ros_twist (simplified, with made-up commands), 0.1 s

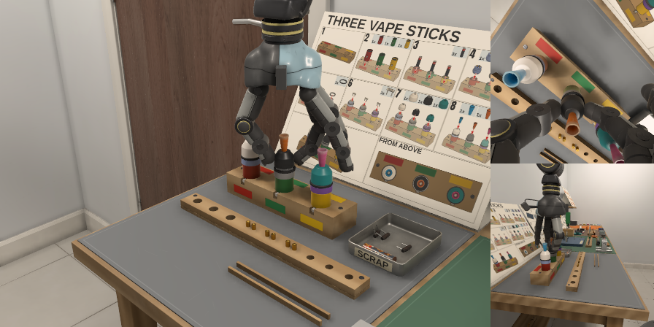R 670 207 103, 1 0 -100, 73 -69 1, 26, tips 0 -26 175, 30 95 176, 0 24 177, -30 95 177. Camera 145 -393 448, 54 73 -42, 79 -61 -3

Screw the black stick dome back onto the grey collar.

twist: {linear: {x: 0.006, y: -0.010, z: -0.001}, angular: {x: 0.00, y: -0.01, z: 0.82}}
gripper: {position: 0.026}
thumb: {thumb_x: 0.000, thumb_y: -0.020, thumb_z: 0.000}
index: {index_x: 0.000, index_y: 0.000, index_z: 0.000}
middle: {middle_x: 0.000, middle_y: 0.032, middle_z: 0.001}
ring: {ring_x: 0.000, ring_y: 0.000, ring_z: 0.000}
